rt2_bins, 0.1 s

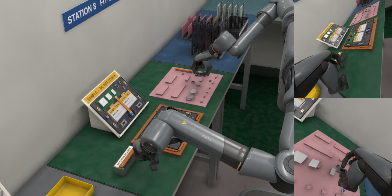R 478 -259 55, 1 0 -100, 96 -28 1, 4, tips 17 31 108, 25 59 110, 6 44 65, -13 41 58. L 500 428 76, 0 -1 -100, -70 71 0, 9, tips 17 -28 107, 26 -64 109, 6 -44 74, -13 -40 66. Base. Camera 184 1219 869, 31 -79 -53, -94 -34 -5

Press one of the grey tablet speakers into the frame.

0 127 150 128 128 128 128 255 128 128 128 128 128 128 128 128 128 128 129 127 128 128 128 128 128 128 229 128 128 128 128 128 128 128 128 128 128 128 128 128 128 128
